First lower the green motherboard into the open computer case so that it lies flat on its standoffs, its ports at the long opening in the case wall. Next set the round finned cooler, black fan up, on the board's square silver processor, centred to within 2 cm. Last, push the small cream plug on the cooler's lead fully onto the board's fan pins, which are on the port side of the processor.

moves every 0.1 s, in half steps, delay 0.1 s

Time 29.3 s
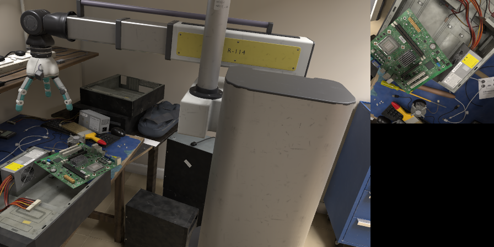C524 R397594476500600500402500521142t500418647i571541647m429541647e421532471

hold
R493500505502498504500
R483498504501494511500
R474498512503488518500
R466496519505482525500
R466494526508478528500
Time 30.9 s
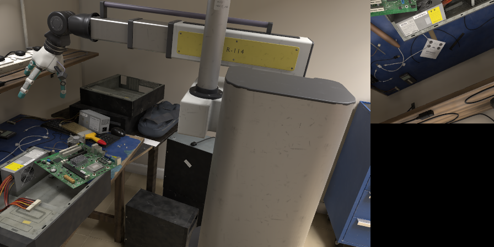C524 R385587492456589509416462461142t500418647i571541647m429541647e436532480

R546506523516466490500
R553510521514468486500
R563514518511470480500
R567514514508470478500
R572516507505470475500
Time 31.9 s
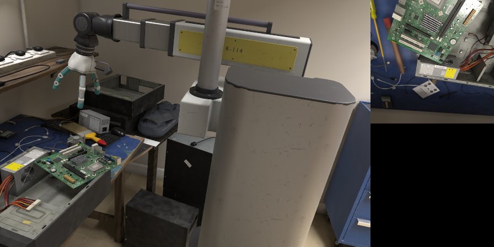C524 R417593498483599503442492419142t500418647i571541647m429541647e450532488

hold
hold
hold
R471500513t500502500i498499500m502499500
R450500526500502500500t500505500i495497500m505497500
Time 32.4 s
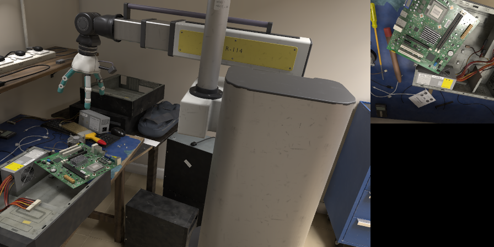C524 R420593498488599501444494417142t500418647i571541647m429541647e451532488

R455500523t500509500i493496500m507496500
R482500509t500510500i492495500m508495500
Rt500510500i491495500m509495500
Rt500507500i491495500m509495500
Rt500506500i491495500m509495500
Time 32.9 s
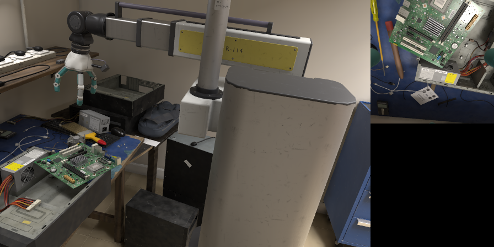C524 R413593501488599501443494418121t500432647i559534647m441534647e444532492

Rt500505500i491495500m509495500
Rt500506500i491495500m509495500
Rt500507500i491495500m509495500
Rt500508500i491494500m509494500
R500504500t500508500i490494500m510494500
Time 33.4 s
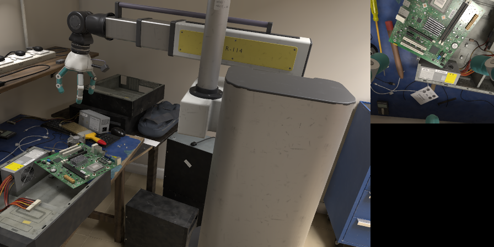C524 R413593501488599501443494418094t500441647i546527647m454527647e444532492

R500514500t500508500i490494500m510494500e500514500
R500526500t500508500i490494500m510494500e500526500
R500536500t500508500i495498500m505498500e500536500
R501544498t500509500i496498500m504498500e500542500
R501554498t500510500e497546500
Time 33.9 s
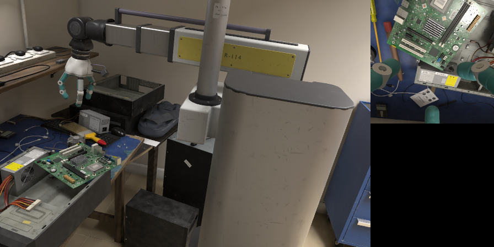C524 R413599501488599501443494418067t500454647i534519647m466519647e444537492

R500562500t500505500e496548502
R500562500e496548502
R502562501t500504499i494497498m506497498e499548502
R502560501t500503500i499500500m501500500e499548502
R500560500t500502500e499548502
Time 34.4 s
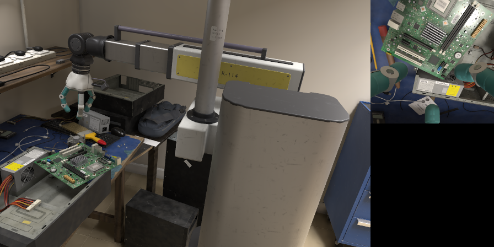C524 R413612501488599501443494418055t500462647i530517646m470517646e444549492

R500560500e497548500
R500562500e497548500
R500562500i501500500m499500500e499548502
R500562500e499548502
R500560500e500548500
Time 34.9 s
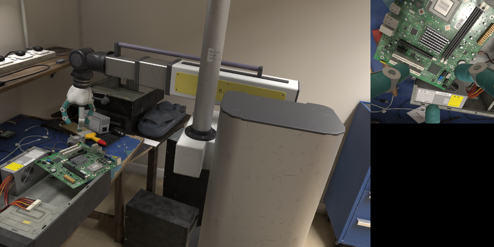C524 R413624501488599501443494418057t500463647i531518647m469518647e444562492

R500558500e500548500
R500560500e499548502
R500560500e499548502
R500560500e499548502
R500560500e500548500
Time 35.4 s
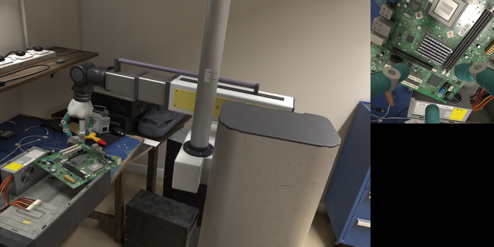C524 R413637501488599501443494418057t500463647i531518647m468518647e444574492

R501562498e500548500
R501560498e500548500
R500556500e500548500
R500548500e502548501
R502536501e502536501
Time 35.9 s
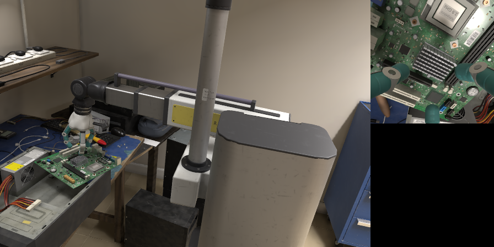C524 R413649501488599501443494418057t500463647i531518647m468518647e444587491

R502520501e502520501
hold
hold
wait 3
R500508500e498508499
R500522500e498522499
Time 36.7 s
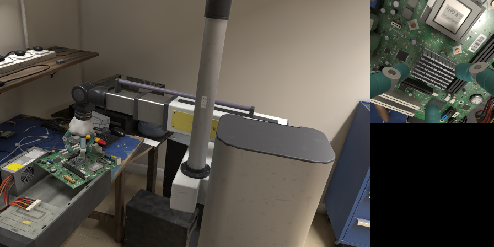C524 R413653501488599501443494418057t500463647i531518647m468518647e444592492

R500536500e498536499
R500540500e500540500
R500532500e500532500
R500516500
hold
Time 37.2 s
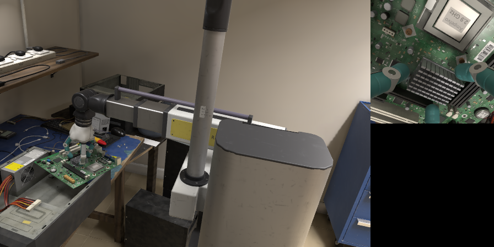C524 R413660501488599501443494418057t500463647i531518647m468518647e444599492

Ri501500500
hold
hold
Rt500503500i498499500m503498500
Rt500506500i495497500m505497500
hold
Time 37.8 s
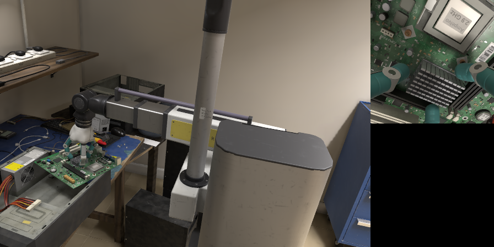C524 R413661501488599501443494418057t500464647i531518647m469518647e444599492

Rt500506500i495497500m505497500
Rt500506500i495497500m501499500
Rt500503500i495497500
Rt500505498i493496497m508496497
Rt500512495i485491493m518490492
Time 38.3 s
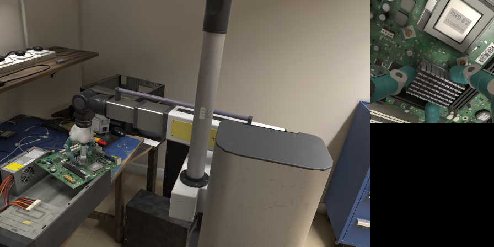C524 R413660501488599501443494418045t500471647i526515647m472516647e444599492

Rt500519492i476487488m526485487
Rt500520491i476487487m526486487
hold
Rt500519492i476488488
hold
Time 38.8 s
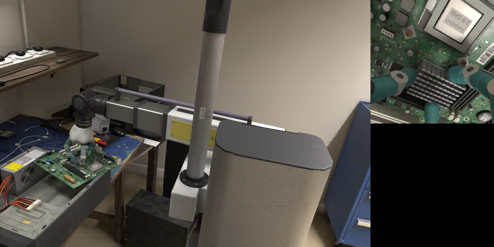C524 R413661501488599501443494418041t500473646i525513646m474514646e444599492

hold
hold
hold
R501490498e500492500
R501480498e500480500
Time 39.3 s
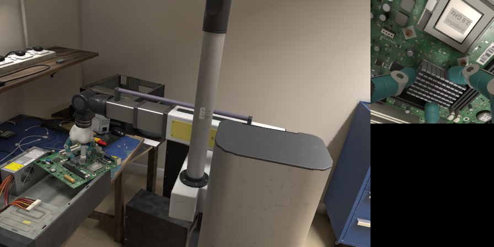C524 R413661501488599501443494418041t500473646i525513646m474514646e444599492

R501474498e500474500
R500482500e500482500
R500490500
hold
hold
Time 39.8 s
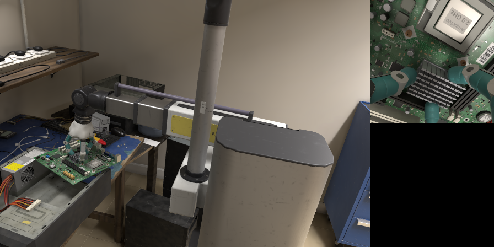C524 R413656501488599501443494418041t500473646i525513646m475514646e444595492

Ri475489488
hold
R497498497
R493498489501496498500
R484500476501490498500
R475500461501484498500
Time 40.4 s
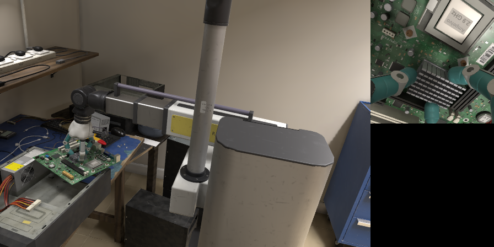C524 R412656501488599501444494417041t500473646i525514646m474514646e443595491

R468500448498482499500
R463498444498482499500
R461498450500480500500
R463500451500480500500
R469500453497482500500
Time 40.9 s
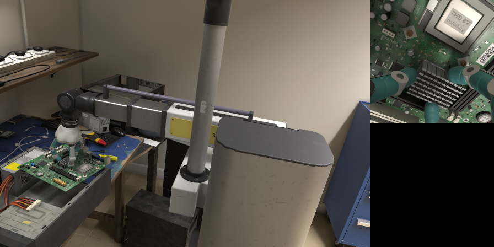C524 R404656489489599499457494410041t500473646i525514646m474514646e435595482

R473500457492484501500
R480496465485486503500
R490494481481492505500
R494492498481496508500t500518492m526488488
R496492505484500507500
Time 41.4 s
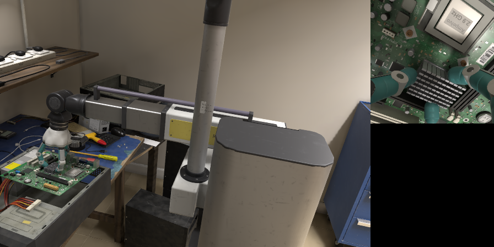C524 R398656479487599489469486406041t500473646i525514646m474514646e430595479

R502494504489500504500
hold
R503498503
hold
hold
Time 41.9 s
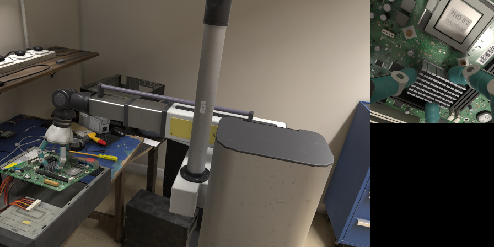C524 R398655480484597481470477407041t500473646i525514646m475514646e431595484

hold
R503506500e502510501
R503522500e502524501
R501540498i474489487e498538499
R500552500e497548497
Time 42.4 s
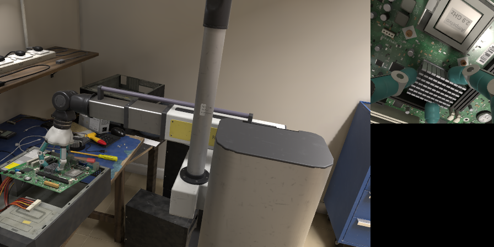C524 R398658480484597481470477407041t500473646i525514646m475514646e431597484

R500556500e497550497
R502552501e498548499
R500542500e503546503
R500524500e502528501
Re500510500
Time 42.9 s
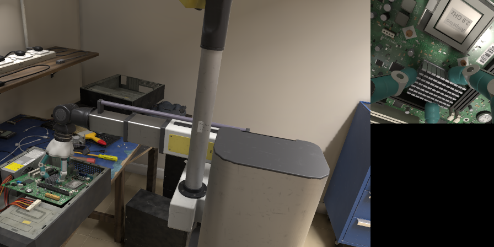C524 R397670480484597481470477407041t500473646i525514646m475514646e431609484

hold
hold
hold
R500500500503500500500
R502502504507500498500
R502504504511500496500
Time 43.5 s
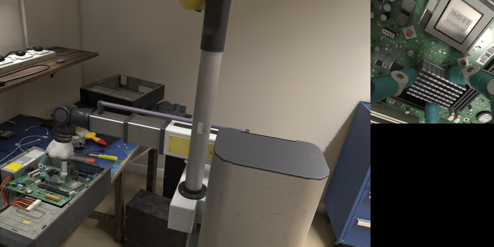C524 R397670480484597481470477407041t500473646i525514646m475514646e431610484

R502504507515500494500
R502504510518500494500
R504504511518500494500i474490487m526488488
R499502507514500496500
R497500503510500498500
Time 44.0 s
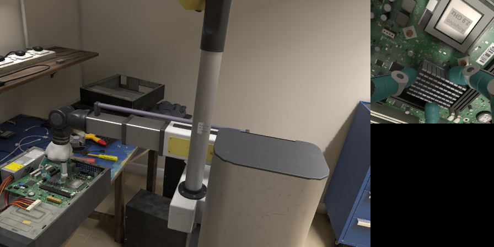C524 R398671482488599494469490405041t500473646i525514646m474515646e429610480

R502500504507500498500
hold
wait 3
R500498500
R500504500e500508500
R500516500e500520500
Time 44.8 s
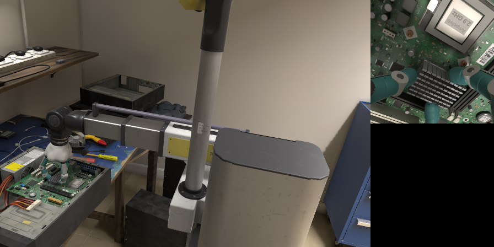C524 R398671483490599499469496405041t500473646i524514646m474515646e428610478

R500536500e500534500
R500550500e498546499
R500558500e498550499
R501556498e500548500
R503548500e503548500
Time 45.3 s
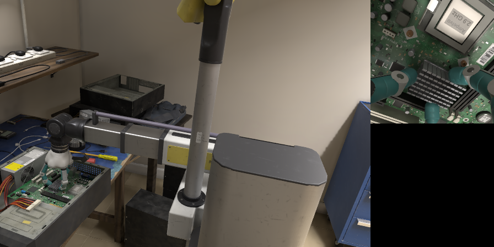C524 R398680483490599499469496405041t500473646i524514646m474515646e428619478

R502532501e503536500
Re500516500
Rt500517493m527489488
hold
hold
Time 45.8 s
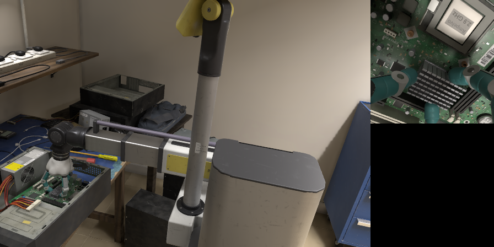C524 R398686483490599498469495405040t500473646i524515646m474514646e429625478

R500502497500500500500t500513495i480492491m521492492
Rt500504499i493497498m507497498
Rt500499500i500500501m500500501
R498502499i501500500m500501500
Ri500501500m500501500
Rt500500499i500501500m499501500
Rt500499500i501501500m498502501
Rt500498500i501502500
hold
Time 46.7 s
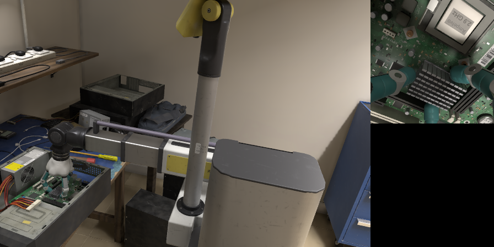C524 R398687483489599498469495405046t500470646i527516647m473514646e429626478

Rm498503501
Ri499500500m497503501
Rt500501500
Rm497504502
hold
R500496500
R500486500e498486499
R498470499e498470499
R501454498m501499500e498458499
R500442500m502498499e503452500
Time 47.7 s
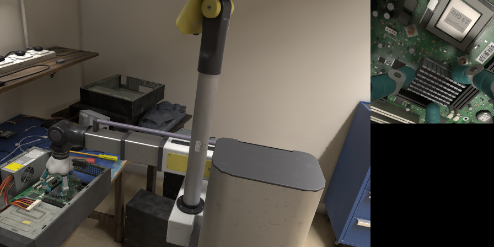C524 R398684483489599498469495405049t500470646i527517647m470518648e428623478

R500438500t500498500i501500500e504452501
R500438500e503452500
R501438498e503452500
R500440500t500499501e503452500
R500440500e500452500
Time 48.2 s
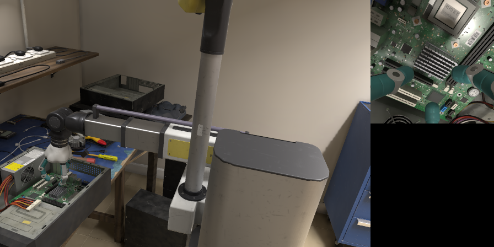C524 R398672483489599498469495405048t500469646i528516647m472516647e429610478

R500440500e502452501
R502442501e502452501
R500452500e498452499
R500468500e498468499
hold
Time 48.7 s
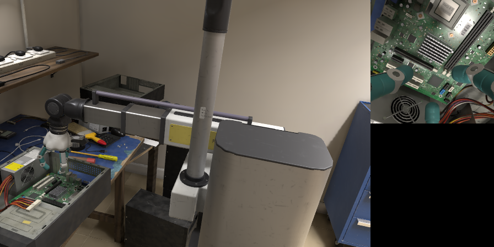C524 R398659483489599498469495405049t500468647i528517647m472516647e428598478

hold
hold
hold
R500498510501506506500t500499500i501500500
R496496527503512513500t500495500i504502500m496502500
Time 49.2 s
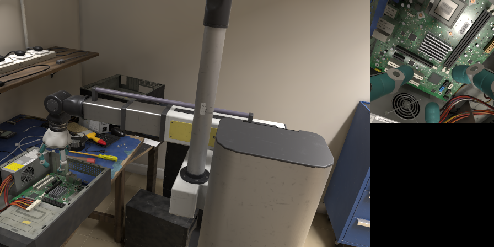C524 R398658483490599498469495405049t500468647i528517647m472516647e428596478

R497494547503520518500t500492500i507504500m493504500
R493490562502526523500t500490500i509505500m491505500
R490488575501532524500t500489500i510505500m490506500
R489488582499534523500t500489500i510506500m490506500
R486488592499534520500t500489500i510506500m490506500
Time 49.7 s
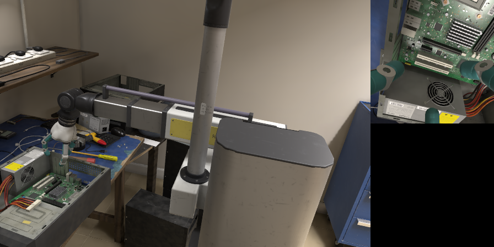C524 R395656497473596504451490413073t500455647i538522647m462522647e435596486

R486488595496534517500t500489500i510506500m490506500
R484490604493536515500i508504500m492504500
R483492605490536512500
R484496611488536508500
R481496614486536507500
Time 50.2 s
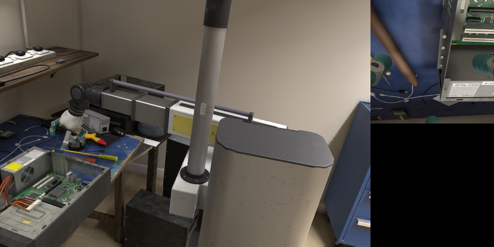C524 R391653523462592508429477433099t500443647i550528647m450528647e437596504

R483498615486534504500
R482500610485532503500
R486502602483528499500
R484502601483526499500
R485502597481524498500
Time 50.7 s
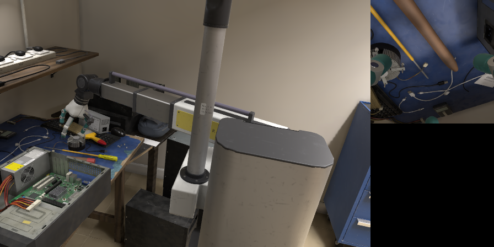C524 R387653550463593506415468459099t500443647i550529647m450529647e432596530

R484502595481524498500
R484502595481522498500
R486504592483520496500
R487502572484516497500
R491500552488512498500
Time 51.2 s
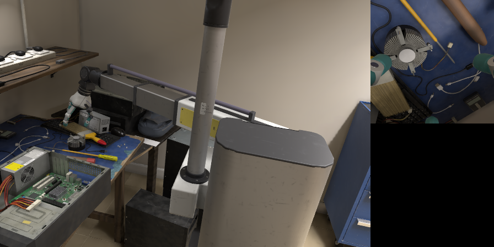C524 R384654574466594498408466481099t500443647i550529647m450529647e424596557

R498502527494506498500
hold
R500500500500500500500
hold
hold
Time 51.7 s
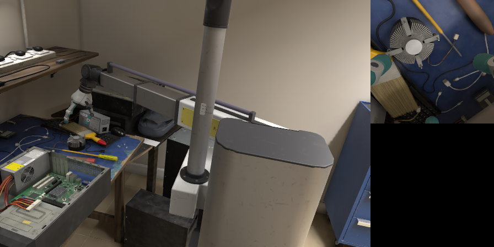C524 R383654579466594495407466487099t500443647i550529647m450529647e422596565

hold
R503498503500502500500
R505498507500504500500
hold
hold
R500500500
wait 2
R501504498
R501514498e500514500
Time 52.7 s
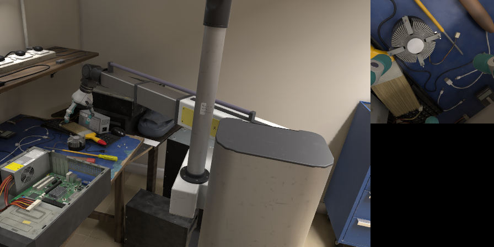C524 R383654579466594496407466488099t500443647i550529647m450529647e423596565

R500528500e500528500
R500542500e497540500
R500554500e494546501
R500562500e493548499
R500560500e494548501
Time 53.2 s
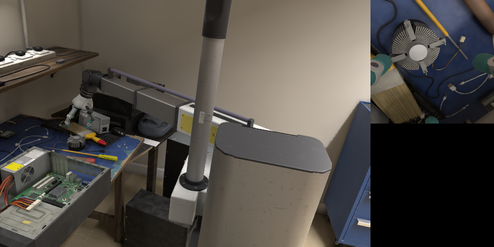C524 R384662579466594496407466488099t500443647i550529647m450529647e423604565

R500560500e497548500
R502560501e499548502
R502558501e499548502
R500558500e500548500
R500556500e500548500
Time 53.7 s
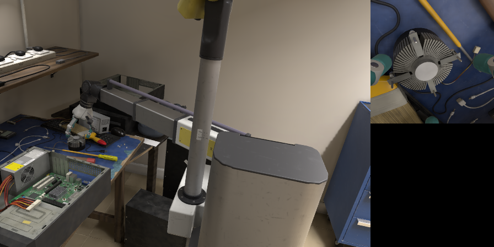C524 R383675580468595496406467488099t500443647i550529647m450529647e422616565

R500556500e500548500
R500548500e504548501
R500534500e506536499
hold
hold
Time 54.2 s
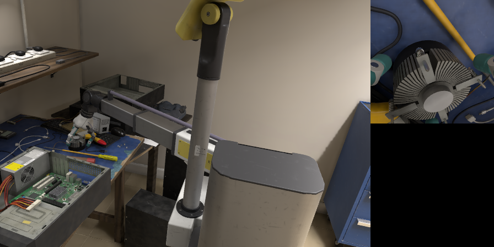C524 R383686579466594496407466488099t500443647i550529647m450529647e423628565

Rt500499500
hold
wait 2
Rt500504500i497499500m503499500
Rt500505500i496498500m504498500
hold
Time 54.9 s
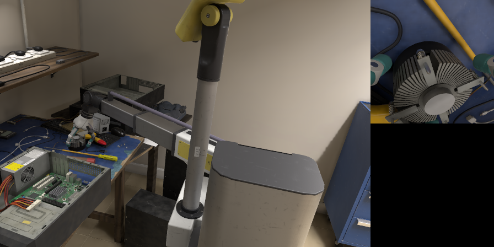C524 R383686579466594496407466488097t500444647i549528647m451528647e423628565

Ri496498500m504498500
Rt500497500i496498500m504498500
Ri496498500m504498500
Ri496498500m504498500
Ri496498500m504498500
Ri496497500m504497500
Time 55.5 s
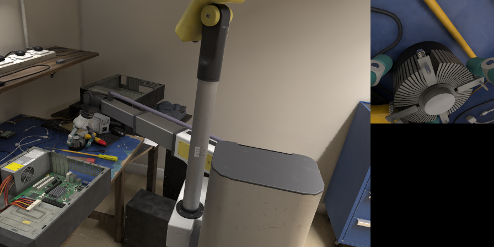C524 R383686579466594496407466488087t500443647i542525647m458524647e423628566

Ri500500499m504497500
Rm504497500
Rt500505499i495497499m505497499
Rt500514499i484491498m515491497
Rt500523497i473484493m526485492
Rt500526496i468482490m532482489
hold
Ri469482489
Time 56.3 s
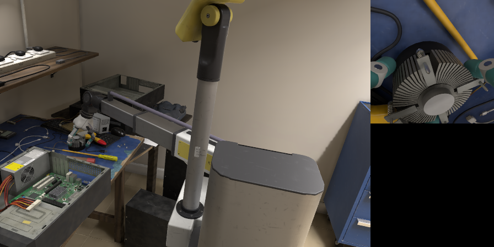C524 R383686579466594496407466488079t500448646i540523646m461522647e423628565

Rm531482488
R503500500
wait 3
R500494500
R500480500e502480501
R500462500e503464500
R501450498m531484489e503454500
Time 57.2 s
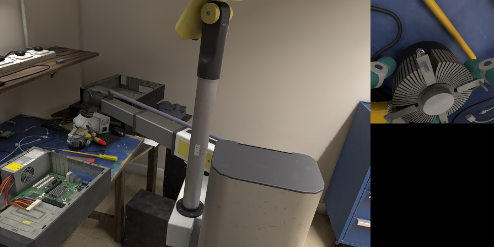C524 R383684580466594496407466488079t500448646i540523646m462522646e423627565

R503452500e503454500
R502466501e500468500
R500484500
hold
hold
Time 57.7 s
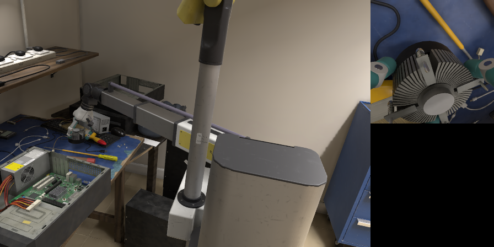C524 R383676580466594496407466488079t500448646i540523646m462522646e423618566

hold
hold
hold
hold
hold
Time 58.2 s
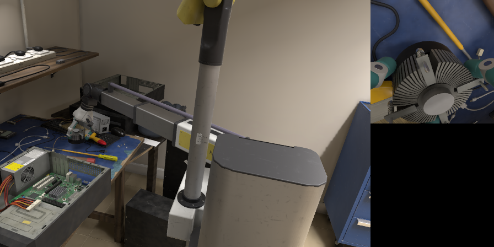C524 R383676579466594496407466488079t500448646i540523646m462522646e423618565

hold
hold
R501500496505496497500
R501504496514492493500
R502506494523488488500
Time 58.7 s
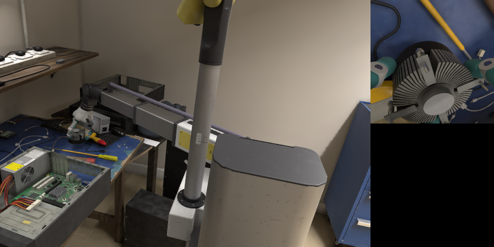C524 R383676579467594497407467486079t500448646i540523646m462522646e423618565

R505506494528484485500
R503502490530482483500
R505500491531480481500
R509498492529480480500i468483489
R509494492529480480500
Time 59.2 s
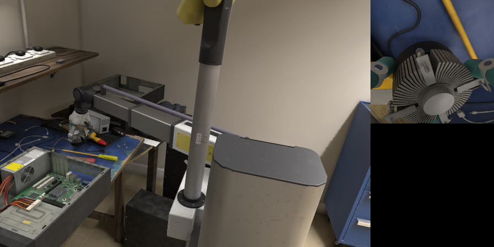C524 R385678578480596517407486466079t500448646i540523646m462522646e418618554

R513492490528482479500
R518488491528482476500
R523488491526482475500
R522482492526482475500
R529480493526484472500
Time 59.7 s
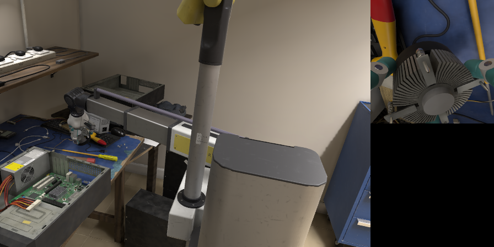C524 R389675576494593537414514451079t500448646i540523646m462522646e414618541

R533476491524486471500
R536472494524486471500
R542470493523488469500
R548468493521490468500
R555462496522492467500
